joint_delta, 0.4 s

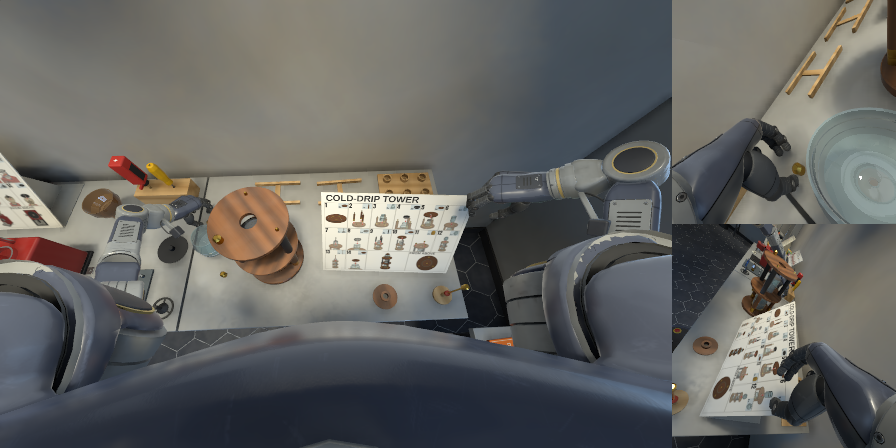R joints 99 49 -72 97 90 -101 -75, 334 -368 312, 2 5 -100, 34 94 5, 33, tips 15 23 124, 24 70 125, 7 70 125, -10 40 66, -22 39 59. L joints 64 42 -63 32 89 -51 -89, 487 445 49, 4 -3 -100, -86 50 -5, 36, tips 15 -21 125, 23 -72 125, 6 -72 125, -10 -40 66, -21 -39 60. Torso joints 770. Base. Head -3 66. Camera 92 -3 828, 41 -2 -91, -5 -100 0

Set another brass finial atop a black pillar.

R500500500500500500500501t500500500l500500500 L488499509480508504482501t500500500i500500500m500500500r500500500l500500500 B500500500
